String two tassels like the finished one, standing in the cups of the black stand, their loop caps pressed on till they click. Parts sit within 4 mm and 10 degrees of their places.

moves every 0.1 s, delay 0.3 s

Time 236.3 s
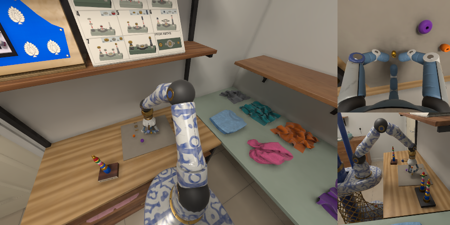C544 R461675377500600500410500544023t500481632i517510633m483510632e505561331

R500513501t500505500i496497500m504498500
R500511501i495497500
R500507500t500504500i495497500m504497500
Rt500504500i495497500m504497500
Rt500504500i495497500m504497500
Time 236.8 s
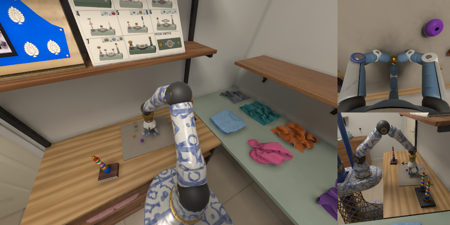C544 R461682377500600500410500544016t500485632i514508633m486508633e504564334

Rt500499500i499500500m501500500
Rt500501498i497498497m503499497
Rt500503497i494497495m506497495
R500499500t500505497i493496495
R500493500i494497496
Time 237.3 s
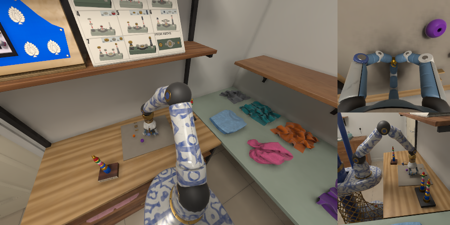C544 R461682377500600500410500544011t500486633i511506633m488507633e504564335

R500486501
R503477502t500503498
R507469504m505497497
R516464509
R524463514
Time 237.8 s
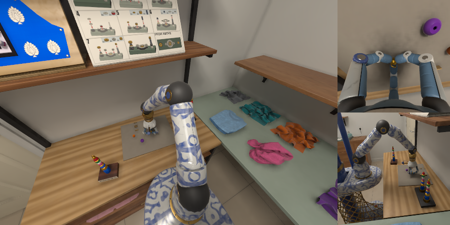C544 R462674378500600500410500544009t500487632i510506632m489506632e505562332

R528464517
R529466517
R530466517e518494493
R530466518
R530466518
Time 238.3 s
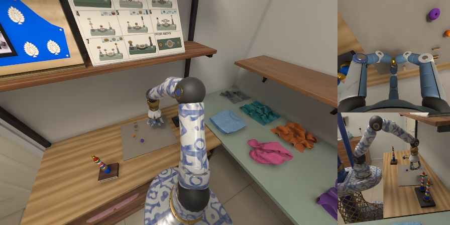C544 R476655386499600500410500544009t500487632i510506632m489506632e514555325

R530467517
R531470518
R533475519
R535483520
R536490521
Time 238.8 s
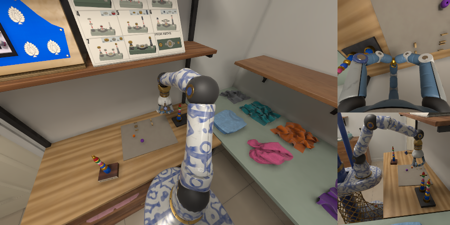C544 R492638395499600500410499544009t500487632i510506632m489506632e521553322

R535495521
R532499519
R525501514
R517501510
R508500505
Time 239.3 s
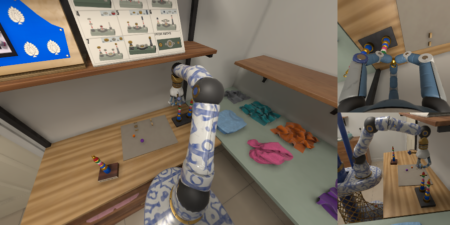C544 R512633406499600499410499544009t500487632i510506632m489506632e527557327

hold
hold
Ri495496497
hold
R500501500
R500503500
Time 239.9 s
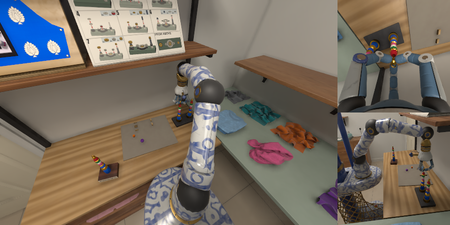C544 R515633408499600500410500544009t500487632i510506632m489506632e529559329

R500504500
R500503500
R500503500
R500504500
R500505500
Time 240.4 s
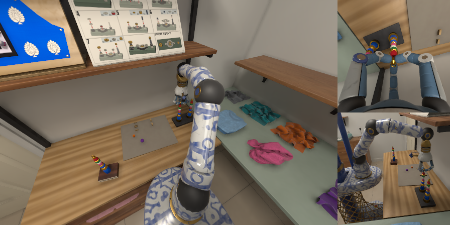C544 R515634408499600500410500544009t500487632i510505632m489506632e529559329

R500504500
R500504499
R500504499
R500499500
hold
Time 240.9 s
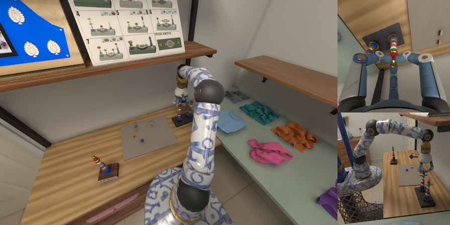C544 R515636408499600500410499544008t500487632i510505632m489506632e529560329

hold
hold
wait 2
R500497500
R500495500
R500496500
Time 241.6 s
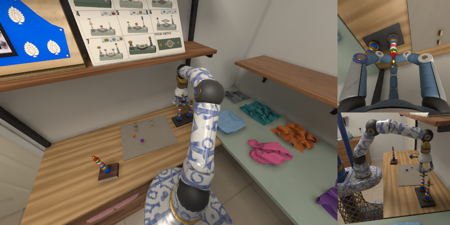C544 R515636408499600500410500544009t500487632i510505632m489506632e529560329

Rt500504498i495497496m504496497
hold
hold
hold
hold
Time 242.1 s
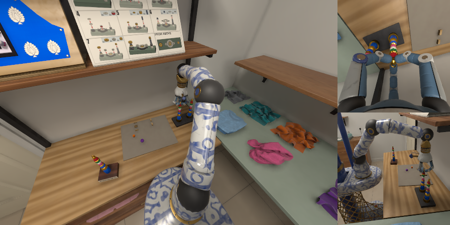C544 R515635408499600500410500544009t500487632i510505632m489505632e529559329

R500502500
R500504500t500503498i496498498m504498498
Rt500501499i499499499m501499499
Rt500499500i501500500m499500500
Rt500499500i501501500m499501500
Rt500498500i502501500m498501500
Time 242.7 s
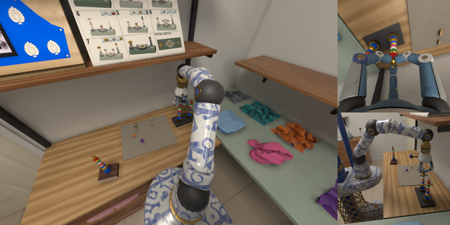C544 R515636408499600500410500544009t500487632i510505632m488505632e529560329

Rt500497500
Rt500494500i506503500m495503500
Rt500493500i507504500m494504500
Rt500495500i506504500m495504500
Ri504503500
hold
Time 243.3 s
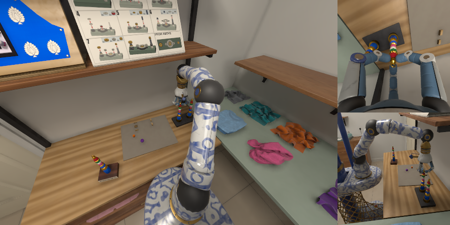C544 R515636408499600500410499544022t500480632i516508632m483508632e529560329

hold
hold
hold
R502494499
R505488497
R517490490
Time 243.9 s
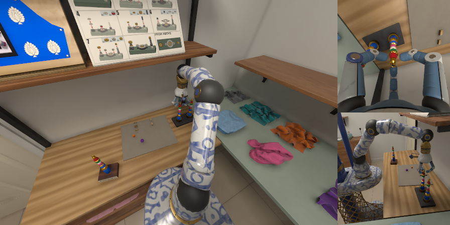C544 R515636408499600500410499544029t500477632i520511633m481511632e529560329

R528494481t500497500i502501500m498502500
R528492470t500492500i507504500m493504500
R522488462t500488504i512507505m488507505
R517485458t500488507i511507507m488507507
R514484457
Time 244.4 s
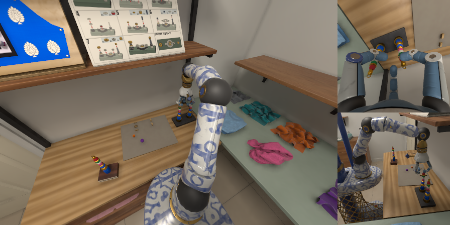C544 R525631400499600500410499544034t500475632i521512633m479512632e532553320

R512484456
R512484457t500497502
R512485459t500499500i501500500
R511487463
R508490473t500501499
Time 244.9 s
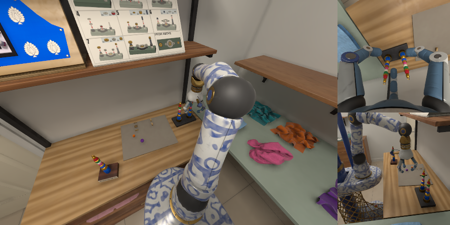C544 R534622374500600501410500544060t500462640i532519639m467519639e527541297

R505493483
R502497491
R500499497
hold
hold
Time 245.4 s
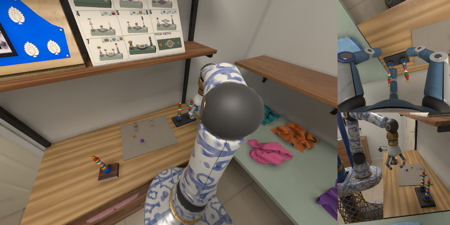C544 R537619363500600500410500544060t500463639i533519639m467519639e520538286

hold
hold
hold
hold
hold
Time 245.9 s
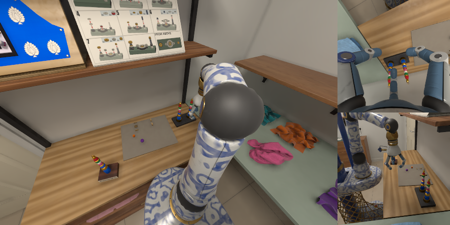C544 R537619363500600499410500544060t500463639i533519639m467519639e520538286

hold
hold
hold
hold
hold
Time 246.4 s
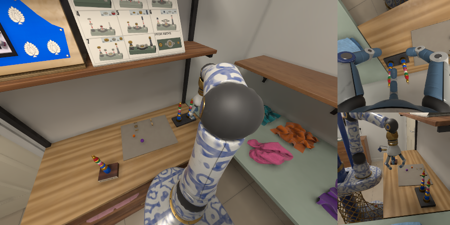C544 R537619363500600499410500544060t500463639i533519639m467519639e520538286

done
